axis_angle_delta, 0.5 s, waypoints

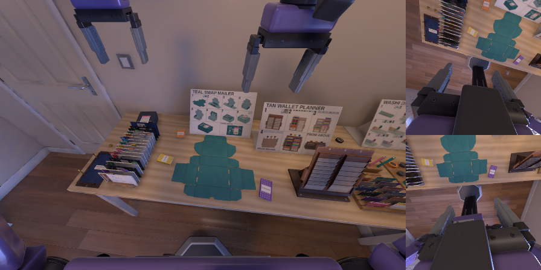R 399 -144 572, 0 0 -100, 0 -100 0, 94. L 511 202 589, 0 0 -100, 0 -100 0, 94. Base. Head 0 48. Camera 129 -1 712, 67 0 -74, 0 -100 0

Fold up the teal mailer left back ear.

right position: 0.1 0.2 0.0; rotation: -0.90 -0.03 0.43 0.1
left position: 0.0 0.2 0.0; rotation: -0.84 -0.52 -0.16 0.1
base: 0.0 0.0 -6.3
head: -0.1 -0.1
